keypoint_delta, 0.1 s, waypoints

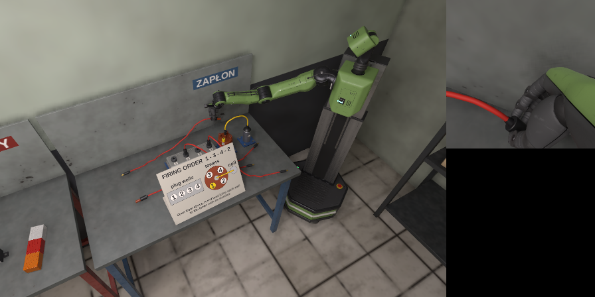R -75 1200 1332, 0 99 -14, -29 13 95, 16, tips 15 32 124, 23 62 125, 6 64 125, -10 43 55. Base. Camera 1348, -1 75 67, 100 1 0

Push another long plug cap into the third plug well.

R491472498473497497483495471t502520493i498489496m500490496r500500500 B500500500
